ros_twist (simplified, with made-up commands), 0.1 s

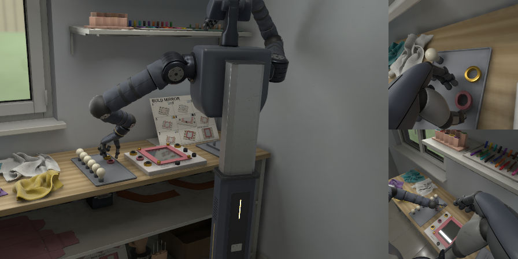R 288 -29 1459, -33 38 -87, 76 65 0, 96, tips 15 -12 123, 21 106 124, 4 106 125, -13 107 122, -28 104 102. L 452 435 806, 0 0 -100, -53 -85 0, 47, tips 15 -15 125, 23 -77 126, 7 -78 125, -10 -40 66, -21 -39 59. Base. Camera -1414 618 1503, 91 -30 -28, -30 -95 5

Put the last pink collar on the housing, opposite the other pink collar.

right_twist: {linear: {x: 0.000, y: 0.000, z: 0.000}, angular: {x: 0.00, y: 0.00, z: 0.00}}
right_gripper: {position: 0.096}
right_thumb: {thumb_x: 0.000, thumb_y: 0.000, thumb_z: 0.000}
right_index: {index_x: 0.000, index_y: 0.000, index_z: 0.000}
right_middle: {middle_x: 0.000, middle_y: 0.000, middle_z: 0.000}
right_ring: {ring_x: 0.000, ring_y: 0.000, ring_z: 0.000}
right_little: {little_x: 0.000, little_y: 0.000, little_z: 0.000}
left_twist: {linear: {x: 0.002, y: -0.007, z: -0.094}, angular: {x: 0.00, y: 0.00, z: 0.00}}
left_gripper: {position: 0.047}
left_thumb: {thumb_x: 0.000, thumb_y: 0.000, thumb_z: 0.000}
left_index: {index_x: 0.000, index_y: 0.000, index_z: 0.000}
left_middle: {middle_x: 0.000, middle_y: 0.000, middle_z: 0.000}
left_ring: {ring_x: 0.000, ring_y: 0.000, ring_z: 0.000}
left_little: {little_x: 0.000, little_y: 0.000, little_z: 0.000}
cmd_vel: {linear: {x: 0.000, y: 0.000}, angular: {z: 0.00}}
